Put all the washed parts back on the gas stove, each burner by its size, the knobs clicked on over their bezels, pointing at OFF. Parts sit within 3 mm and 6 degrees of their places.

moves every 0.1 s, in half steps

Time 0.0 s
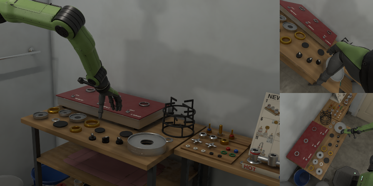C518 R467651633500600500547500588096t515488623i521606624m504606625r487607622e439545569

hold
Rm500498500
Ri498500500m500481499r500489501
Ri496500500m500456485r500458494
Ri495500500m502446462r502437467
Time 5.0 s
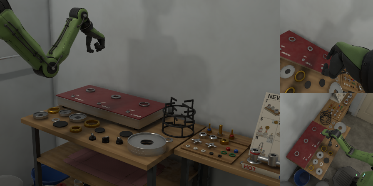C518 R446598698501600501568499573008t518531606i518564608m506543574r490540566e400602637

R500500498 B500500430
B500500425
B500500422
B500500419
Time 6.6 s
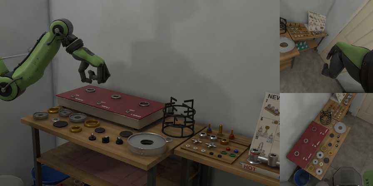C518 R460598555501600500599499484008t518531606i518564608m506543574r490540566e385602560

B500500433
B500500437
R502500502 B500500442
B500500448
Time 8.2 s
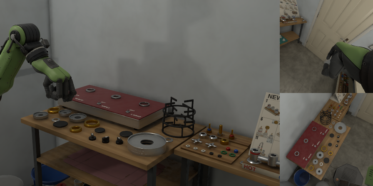C518 R445597506502600499588498453008t518531606i518564608m506543574r490540566e376602536

B563500502
B564500501
B561500501
B555500501
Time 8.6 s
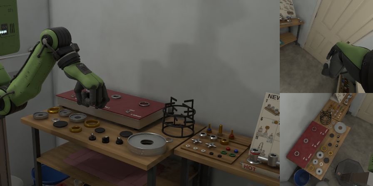C518 R469598495501600499588499453008t518531606i518564608m506543574r490540566e400602525

B545500501
B532500501
B517500501
B505500503
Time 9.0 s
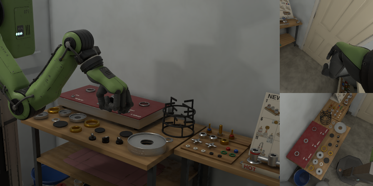C518 R484599488501600500588499453008t518531606i518564608m506543574r490540566e413602518

B499500508
B499500517
B500500528
R508504499 B501500538
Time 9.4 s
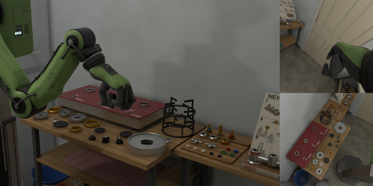C518 R486598494501600499590498457008t518531606i518564608m506543574r490540566e416602521

B500500547
B500500555
B500500562
R498498502 B500500568
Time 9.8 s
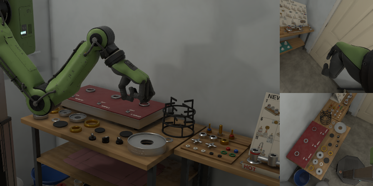C518 R500598514501600500596499472008t518531606i518564608m506543574r490540566e426602529

B500500573
B500500578
R500500502 B500500582
B500500584
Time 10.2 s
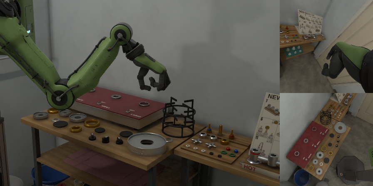C518 R514598545501600500600499494008t518531606i518564608m506543574r490540566e438602544

B500500585
B500500585
B500500584
B500500581
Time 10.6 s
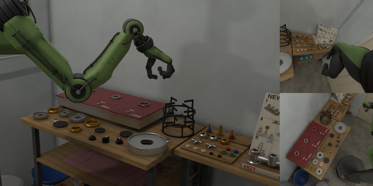C518 R520598582501600500598499518008t518531606i518564608m506543574r490540566e447602563

B500500578
B500500574
B500500568
B500500561
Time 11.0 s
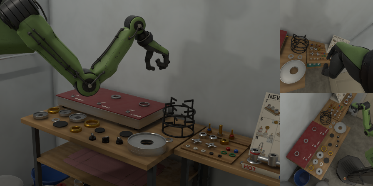C518 R519598612501600501593499537008t518531606i518564608m506543574r490540566e451602580

B500500554
B500500546
B500500537
R500500498 B500500528
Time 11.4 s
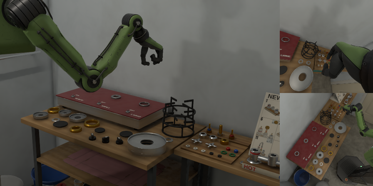C518 R513598636501600501586499551008t518531606i518564608m506543574r490540566e452602592

B500500518
B500500509
R500500498
hold
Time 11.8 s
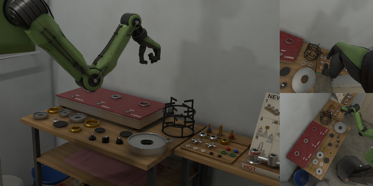C518 R512598641501600501584499554008t518531606i518564608m506543574r490540566e452602595

hold
hold
R500502500
R500508500e500510500
R500520500e500522500
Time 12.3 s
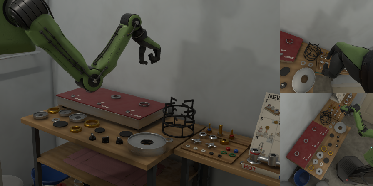C518 R512599641501600501584499554008t518531606i518564608m506543574r490540566e452602595

R500534500e500534500
R500544500e498542498
R500554500e496548496
R500552500e496548496
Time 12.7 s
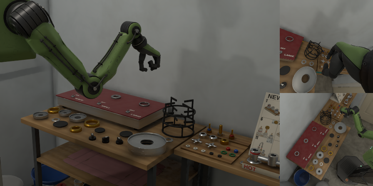C518 R512608641501600501584499554008t518531606i518564608m506543574r490540566e451611594

R500546500e498544498
R500538500e502540502
R500540500e502542502
R500542500e502544502
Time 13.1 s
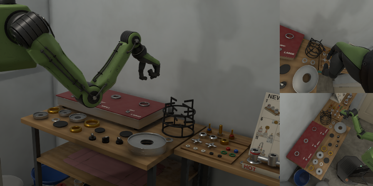C518 R512617641501600501584499554008t518531606i518564608m506543574r490540566e451620594

R500546500e500546500
R500546500e500544500
R500544500e500544500
R500542500e500542500
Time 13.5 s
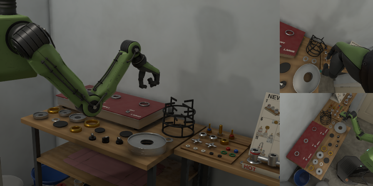C518 R512627641501600501584499554008t518531606i518564608m506543574r490540566e451629594

R500540500e500540500
R500540500e500540500
R500540500e500542500
R500540500e500542500
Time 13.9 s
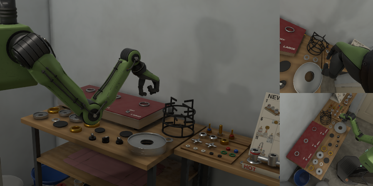C518 R512635641501600501584499554008t518531606i518564608m506543574r490540566e451638594

R500536500e502540502
R500530500e507536505
R500518500e504524504
hold
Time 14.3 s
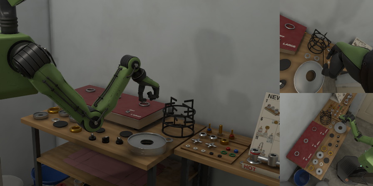C518 R512642641501600501584499554008t518531606i518564608m506543574r490540566e452645595

hold
R498500500
hold
hold
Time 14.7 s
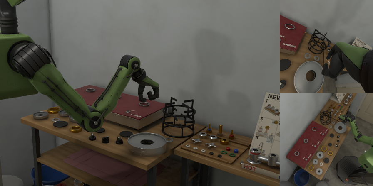C518 R512641641501600501584499554008t518531606i518564608m506543574r490540566e452645595

R493518495
R487536487500502500500
R478560478502502498500
R471574473502502498500
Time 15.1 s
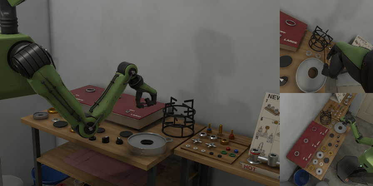C518 R509648638502600501584498554008t518531606i518564608m506543574r490540566e447650591

R462586465504502496500
R458588462503502494500
R454586456507502489500
R456582456509502485500
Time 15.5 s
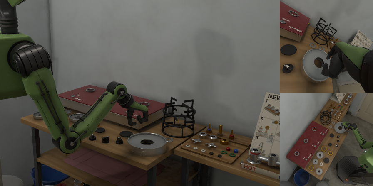C518 R500668630508600505585490552008t518531606i518564608m506543574r490540566e430660578

R462574461511502485500
R471564471509500487500
R482550482505500491500
R489538489
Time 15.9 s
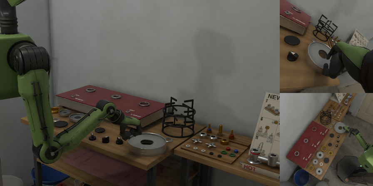C518 R495680624516598510584481551008t518531606i518564608m506543574r490540566e415664564

R495520494
hold
hold
hold
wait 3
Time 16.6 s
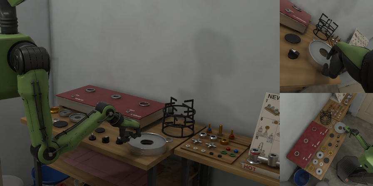C518 R494682624516598510584481551008t518531606i518564608m506543574r490540566e413664563

R500514500
R500528502500498498500
R500536500
R500532500
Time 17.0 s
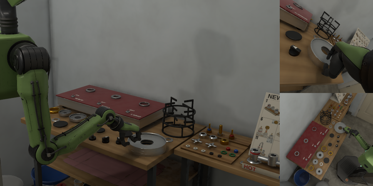C518 R494687624517598510583481552008t518531606i518564608m506543574r490540566e412664562

R500526500
R498518500t500504500i500496500
R498512500t500505500i500495500
Ri500495500
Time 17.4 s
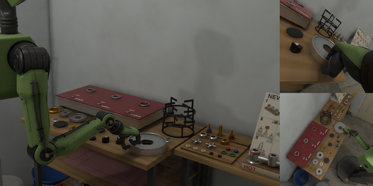C518 R494691624517598510583481552002t518534606i518560608m506543574r490540566e411664561

R500502500i501495500
R500502500i501495500
Rt500501500i501495500
R500502500t500502500i500495500
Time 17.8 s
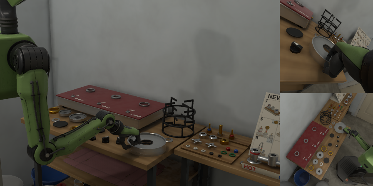C518 R494691624517598510583480552000t517536606i519554607m506543574r490540566e411664561

Rt500503500i500496500
Rt500499500i500500501
Rt501511493i502490494m500500499r500500499
Rt504523483i505480484m500500497r500500497
Rt505529475i506475476
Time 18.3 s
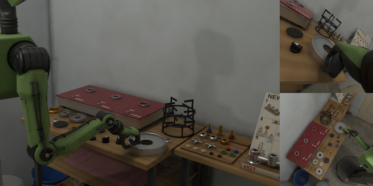C518 R494691624517598510583480552000t517537606i519552607m506543572r490540564e411664561

Rm500500497r500500497
Rt505530475i507473475m500500497r500500497
Rm500500497
R502500500i507472474m500500497r500500497
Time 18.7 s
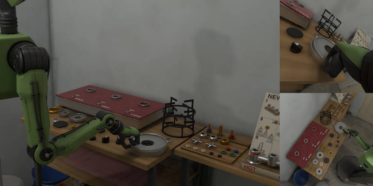C518 R494691624516598510583481552000t517539606i519553608m506543568r490540561e411664561

R502486500
R502468502m500500497r500501497
R503444508
R506430516
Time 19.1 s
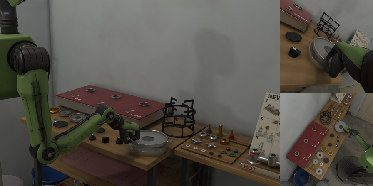C518 R495683625516598510583481552000t517539607i519553608m506543565r490541557e412664563

R511420527502498498500t506529473i508472472m500501498r500501499
R516420539500494498500
R518428542500494500500
R518442540500494500500m500501499r500501499
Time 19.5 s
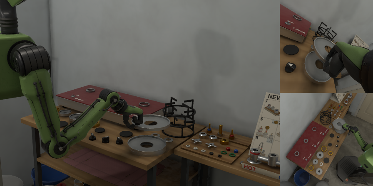C518 R498667632516598511581480555000t517539607i519553608m506544563r490542557e421663573

R513462531500494500500
R510474521
R505488512
hold
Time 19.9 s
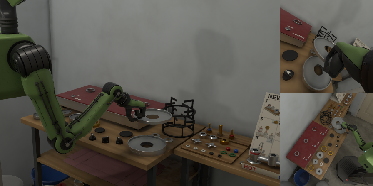C518 R500663636516598511580480557000t517539607i519553608m506545563r490543556e426661579

hold
hold
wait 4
B500500504
B500500513
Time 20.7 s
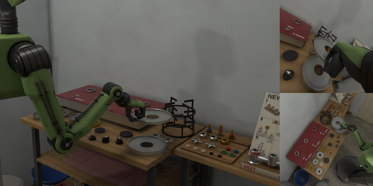C518 R500663637516598511580480557000t517539607i519553608m506545563r490543556e426661579

B500500528
R498498504 B500500542
B500500555
B500500564
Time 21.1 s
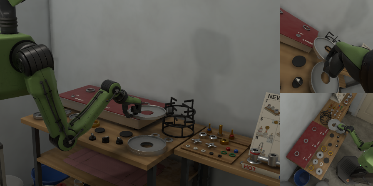C518 R494663651514598513573480565000t517539607i519553608m506545563r490543556e426661586

R500500502500500498500 B500500572
B500500576
B500500578
R498498500500500500500 B500500575
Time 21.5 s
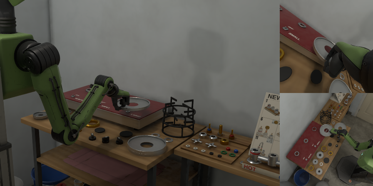C518 R478663677512598516557480580000t517539607i519553608m506545563r490543556e426661599

B500500570
B500500563
B500500553
B500500540
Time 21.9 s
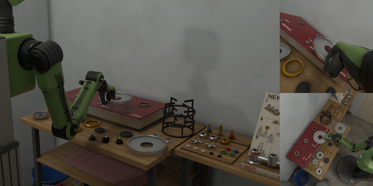C518 R459663696508598518541480589000t517539607i519553608m506545563r490543556e423661610

R500500498 B500500526
R502500498 B500500512
R502500498
hold
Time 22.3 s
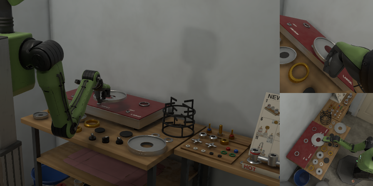C518 R454663700508598518537480591000t517539607i519553608m506545563r490543556e422661612

Rt506529474
hold
hold
R504500516
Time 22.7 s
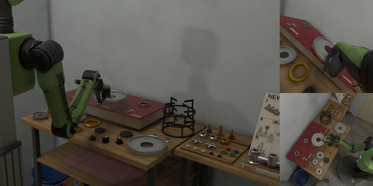C518 R455663700508598518537480591000t517539607i519553608m506545563r490543556e422661612

R507502535500498500500
R512506557500496500500
R515508573
R518508585500496500500
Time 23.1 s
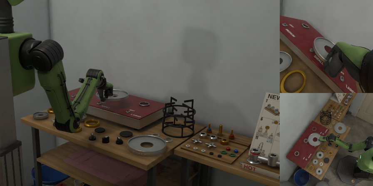C518 R458664713507598518536481591000t517539607i519553608m506545563r490543556e424658620

R519508593502496500500
R517508597502496500500
R517508595502496500500
R516506583500496498500
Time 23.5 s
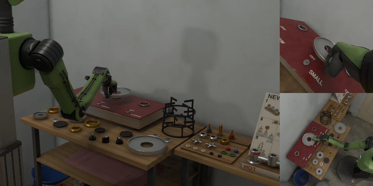C518 R461666730506598518533481592000t517539607i519553608m506545563r490543556e428650635

R513504567
R509502547502498500500
R505500532
R504500516
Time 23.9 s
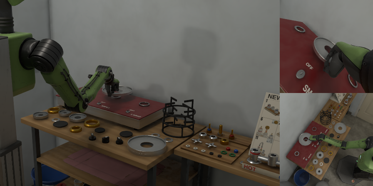C518 R463667742506598518531481593000t517539607i519553608m506545563r490543556e430643643

hold
hold
hold
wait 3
R492512503
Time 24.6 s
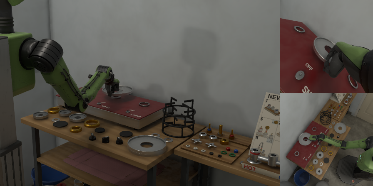C518 R464667742506598518532481593000t517539607i519553608m506545563r490543556e431643643

R484526506502500502500
R486536505
R492538503
R496532500
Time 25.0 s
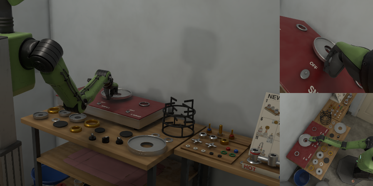C518 R461674743505598519531480593000t517539607i519553608m506545563r490543556e429644643

R498524500500500500500t504523482i506476479
R498510502t501509495i502490494
R500504502t500499500i500501500
R500500500t500498500i500503500
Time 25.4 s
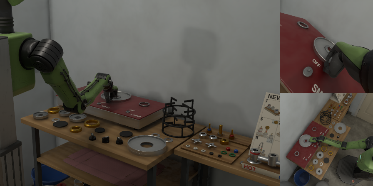C518 R461677743505598519531481593000t517538607i519553608m506545563r490543556e429644642

Rt500497500i499504500
Rt500496500i499504500
Rt500492500i499508500m500499505r500498504
Rt500494500m500498507r500499505
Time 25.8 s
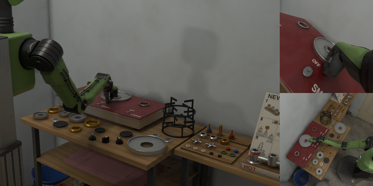C518 R461677743505598519531480593004t517533607i518559608m506545564r490542557e429645642

Rt500497500m500498508r500499506
Rm500500506r500499506
Rm500501504
R500498500r500499503
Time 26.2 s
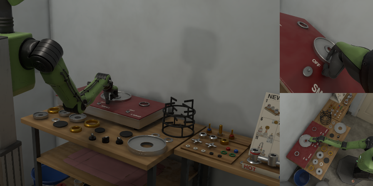C518 R461677743505598519531480593008t517530607i518564608m506543573r490540565e429645642

R500480500
R504460498t500496500i499504500m500500501
R520446480498506502500t499488500i498512499
R542442460496514502500t498485502i498515502
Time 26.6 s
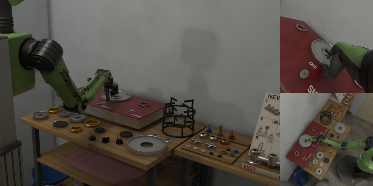C518 R463670741505598519533481592016t517525607i517569608m506544574r490540566e430644642

R560452440496520502500
R571462429494524503500i499505501
R575472422494528503500
R577474422494530503500t500499500
